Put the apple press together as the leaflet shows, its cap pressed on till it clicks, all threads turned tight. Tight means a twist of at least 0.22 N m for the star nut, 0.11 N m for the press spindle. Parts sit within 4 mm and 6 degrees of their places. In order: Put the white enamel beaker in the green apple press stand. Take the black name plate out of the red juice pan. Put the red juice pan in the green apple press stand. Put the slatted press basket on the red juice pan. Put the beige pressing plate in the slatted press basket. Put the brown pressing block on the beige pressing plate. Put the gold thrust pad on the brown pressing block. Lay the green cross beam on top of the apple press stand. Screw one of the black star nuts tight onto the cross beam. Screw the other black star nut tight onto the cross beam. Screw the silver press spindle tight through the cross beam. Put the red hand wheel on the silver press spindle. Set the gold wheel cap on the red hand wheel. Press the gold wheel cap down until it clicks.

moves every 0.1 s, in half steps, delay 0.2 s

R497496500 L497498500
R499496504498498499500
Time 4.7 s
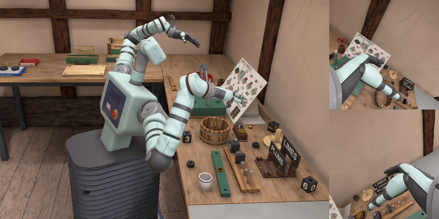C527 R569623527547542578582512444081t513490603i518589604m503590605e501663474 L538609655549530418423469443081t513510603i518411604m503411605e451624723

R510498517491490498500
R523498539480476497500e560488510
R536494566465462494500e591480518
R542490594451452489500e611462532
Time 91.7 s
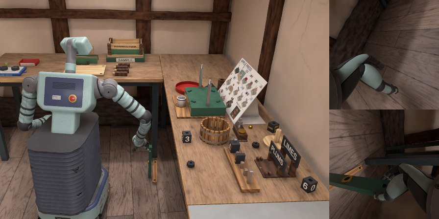C527 R478849752556582509487498599034t512512605i516558605m503558605e473745697 L296842768492597475470474408063t513498605i511423605m502423605e276765692

R491494468
R506494472
R520494480
R521494488
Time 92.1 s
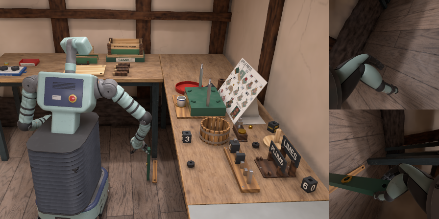C527 R477849744556582509487498599034t511512605i516558605m503558605e474745692 L296842768492597475470474408063t513498605i511423605m502423605e276765692

R517494498
R516494499
R514492501
R513492500e504496511
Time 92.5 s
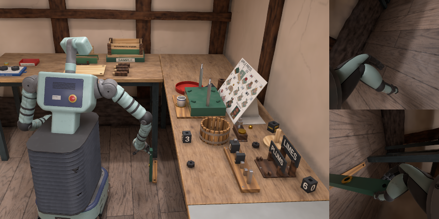C527 R481849743556582509487498599034t511512605i516558605m503558605e475744691 L296842768492597475470474408063t513498605i511423605m502423605e276765692

R514492501
R516492499
R514494498t502534490
R513494500
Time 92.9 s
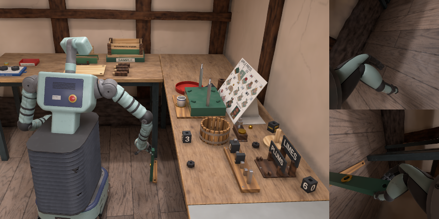C527 R485849743556583509487498599034t511512605i516558605m503558605e476743693 L296842768492597475470474408063t513498605i511423605m502423605e276765692

R514492501
R514492501
R513492500
hold
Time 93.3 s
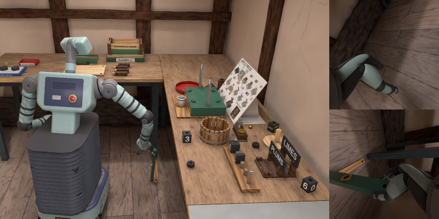C527 R488849743556583509487498599034t512512605i516558605m503558605e476743693 L296842768492597475470474408063t513498605i511423605m502423605e276765692

hold
hold
hold
hold
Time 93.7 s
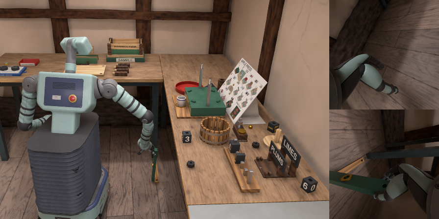C527 R490849743556583509487498599034t512512605i516558605m503558605e476743693 L296842768492597475470474408063t513498605i511423605m502423605e276765692

R481484498
R461474499
R446468499
R434464501e507492498
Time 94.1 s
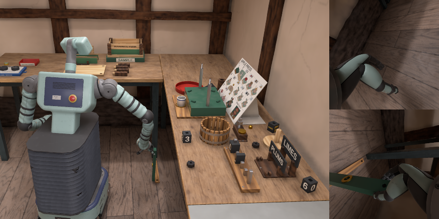C527 R487848743556583509487498599034t512512605i516558605m503558605e477742692 L296842768492597475470474408063t513498605i511423605m502423605e276765692

R428460504
R428460506
R430464508
R428466509500496500500
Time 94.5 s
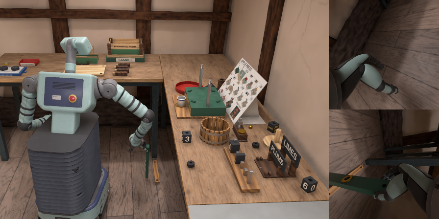C527 R470840744556583509487498599034t512512605i516558605m503558605e478740690 L296842768492597475470474408063t513498605i511423605m502423605e276765692

R427470508500492500500e490512507
R425476507501488498500e487516510
R425482507501482498500e486518512
R424488508502476501500
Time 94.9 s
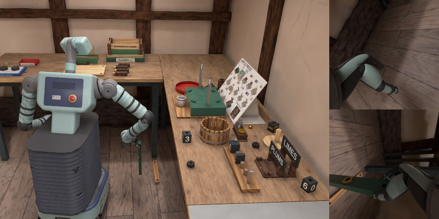C527 R456835746556582511483498599034t512512605i516558605m503558605e477742690 L296842768492597475470474408063t513498605i511423605m502423605e276765692

R425490507502474501500
R424492506500472500500
R424494506500470500500e482514524
R424494506502470501500e481514528
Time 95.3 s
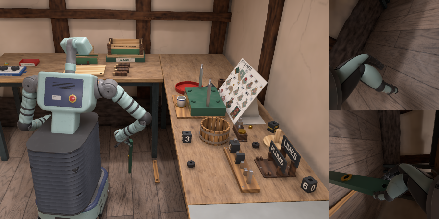C527 R440834748553582522466497594034t512512605i516558605m503558605e474746692 L296842768492597475470474408063t513498605i511423605m502423605e276765692

R425494507502472501500e481514528
R424494506500472500500
R425492507500470500500
R425494507500470500500
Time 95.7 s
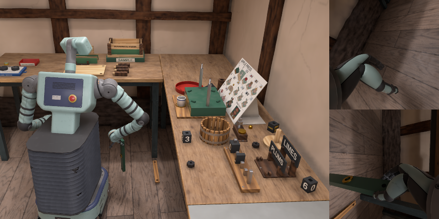C527 R421834750546582535443497582034t512511605i516558605m503558605e468750698 L296842768492597475470474408063t513498605i511423605m502423605e276765692

R426494505500470500500e475512537
R425492507502470501500e476510539
R425492507500472503500e473510537
R425494507499472502500e470508537
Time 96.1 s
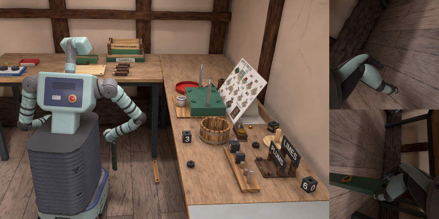C527 R404834752536582545426496567034t512511605i516558605m503558605e463753705 L296842768492597475470474408063t513498605i511423605m502423605e276765692

R426494505500470500500e467508541
R426494505500470500500e466506542
R425494507499470502500e466506542
R427492508500470503500e462504544
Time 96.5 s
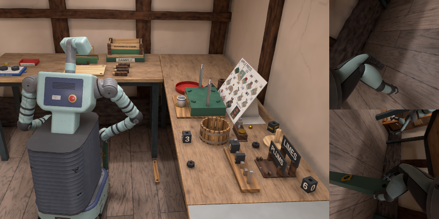C527 R387834754525582552413496549034t512511605i516558605m503558605e456755714 L296842768492597475470474408063t513498605i511423605m502423605e276765692

R426492505502472501500e459502545
R428492506500472500500
R439492505500476500500
R452492504499480502500
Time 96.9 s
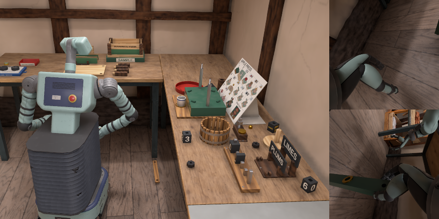C527 R370834756513582556404495528034t512512605i516558605m503558605e447756723 L296842768492597475470474408063t513498605i511423605m502423605e276765692

R474494501
R493494500
Rt500534490m500489497
hold
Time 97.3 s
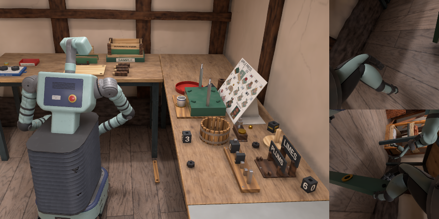C527 R363834756507582556402495520034t513511605i516558605m503558605e443755726 L296842768492597475470474408063t513498605i511423605m502423605e276765692

hold
hold
L498500499501498498500
L494520495501488488500e520506497
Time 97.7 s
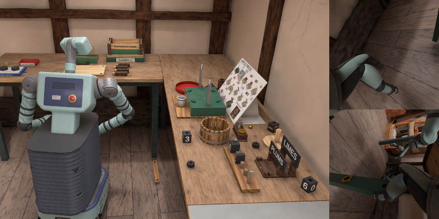C527 R363834757507582556402495520034t512512605i516558605m503558606e443755726 L296842768492597475470474408063t513498605i511423605m502423605e276765692

L484548485505474476500e543512489
L476564472507464473500e552512484
L478556466507466480500e545508486
L488530476504480491500e526504492
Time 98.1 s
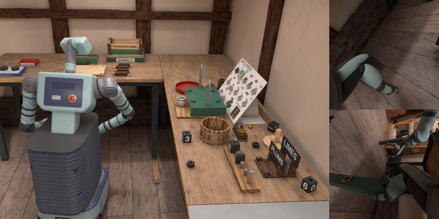C527 R363834757507582556402495520034t512512605i516558605m503558606e443755726 L293851765510597478483480403063t513498605i511423605m502423605e283767689

hold
hold
hold
B500500497
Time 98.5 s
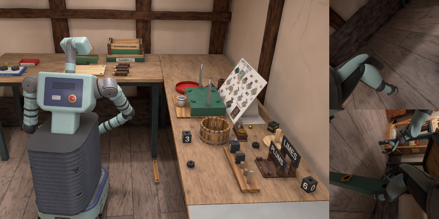C527 R363834757507582556402495520034t512512605i516558605m503558606e443755726 L292856762516597481491483402063t513498605i511423605m502423605e286767688

B501500490
B503499480
B504498469
R501494498 B505498460
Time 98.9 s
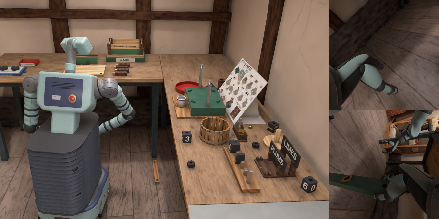C527 R365834757508582556403495522034t512512605i516558605m503558606e444755725 L294856764516597481489483402063t513498605i511423605m502423605e287767689

B506498452
B507498444
B507497437
B508497431
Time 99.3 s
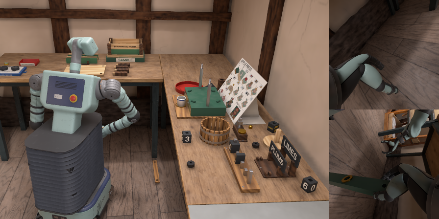C527 R380834757516582555406495535034t512512605i516558605m503558606e453755716 L311856773513597479476482404063t513498605i511423605m502423605e292767699

B509497427
B509496424
B509496422
B509496422
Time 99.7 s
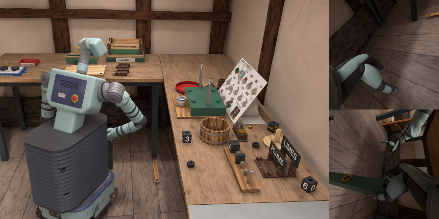C527 R403834753527582550416495554034t512512605i516558605m503558606e465755699 L339856784508597477456482412063t513498605i511423605m502423605e305767715

R498492499501500498500 B509496423
B509496425
B508497429
B508497434
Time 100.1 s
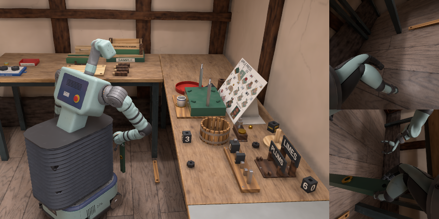C527 R428834743539582542431495572034t512512605i516558605m503558606e475755675 L373856789502597475436482425063t513498605i511423605m502423605e323767730

B507497440
B506498447
B505498455
R498494499 B505498464
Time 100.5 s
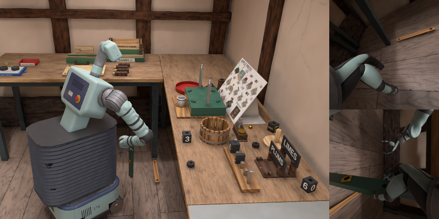C527 R445834730546582534447495585034t512512605i516558605m503558606e478755654 L401856786497597475423482439063t513498605i511423605m502423605e341767739

B503499474
B502500484
B501500493
B504503492
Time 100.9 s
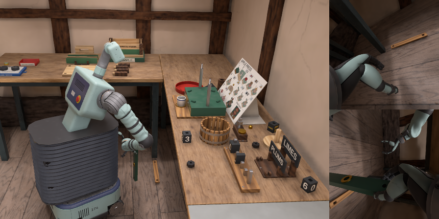C527 R454834722550582529456495590034t512512605i516558605m503558606e478755641 L415856782495597476417482447063t513498605i511423605m502423605e352767742

B509508480
B516514466
B523519453
B528522443
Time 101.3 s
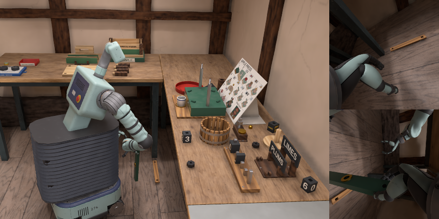C527 R457833722551582527460495592034t512512605i516558605m503558606e478755640 L421855784494597476414483451063t513498605i511423605m502423605e356767745

B531525435
B533527430
B535527429
Rt500534490m501488495 B534526431
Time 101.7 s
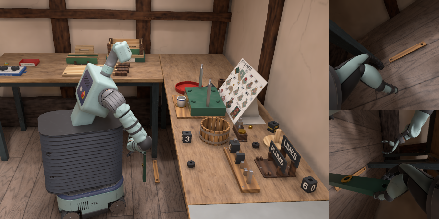C527 R474834720555582515480495598034t512512605i516558605m503558606e476755635 L451856788489597478406482470063t513498605i511423605m502423605e381767765

B531525435
L498496499 B527522443
B523518453
B517513465
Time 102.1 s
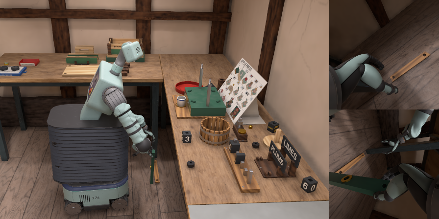C527 R489834715557582504500495600034t511512605i516558605m503558605e474755630 L480856786485597480402482490063t513498605i511423605m502423605e406767777

B509508479
hold
hold
hold
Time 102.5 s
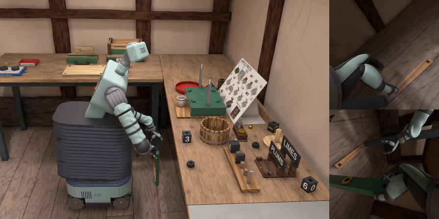C527 R494834712557582500507495600034t511512605i516558605m503558605e473755629 L491856783483597482402482497063t513498605i511423605m502423605e416767780

hold
hold
hold
hold
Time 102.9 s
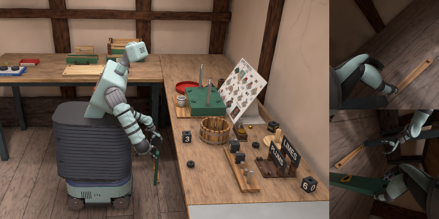C527 R494834712557582500507495600034t511512605i516558605m503558605e473755629 L490856783483597482402482496063t513498605i511423605m502423605e416767780

R500502497504498498500
R500512493508494499500
R502518491510492500500
R502518491510492500500
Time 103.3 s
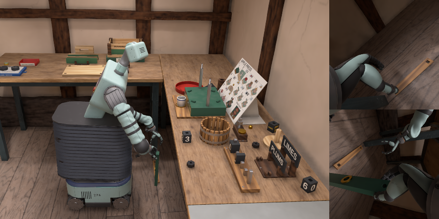C527 R494836711558582504505492600034t511512604i516558605m503558605e472756628 L490856783483597482402482496063t513498605i511423605m502423605e416767780

R502518491511494498500
R500520490511494498500
R500518490511492498500t503534490
R500518490508492499500
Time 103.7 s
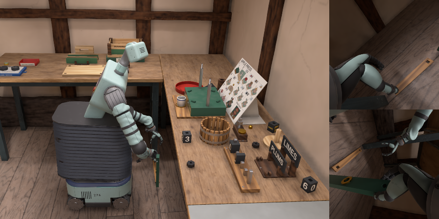C527 R495841710557581513500484599034t510512604i516558605m503558605e468758628 L490856783483597482402482496063t513498605i511423605m502423605e416767780

R500514493507494500500
R499510494507494500500
R499506494506496499500
R501504496504496498500
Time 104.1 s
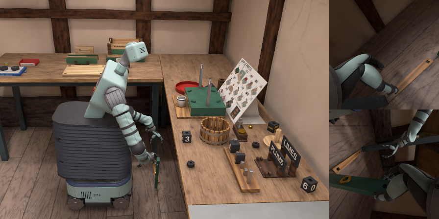C527 R495845709556580520495478598034t511511604i516557605m503558605e467759629 L490856783483597482402482496063t513498605i511423605m502423605e416767780

R500502497504496498500
R500502497506498499500
R498504496506498499500
R498502496504496501500
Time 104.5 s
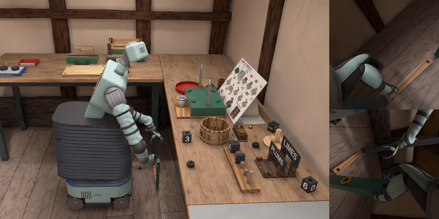C527 R495848708556579525492475597034t511511604i516557605m503558605e468759631 L490856783483597482402482496063t513498605i511423605m502423605e416767780

R500498497
hold
hold
Rt504534490
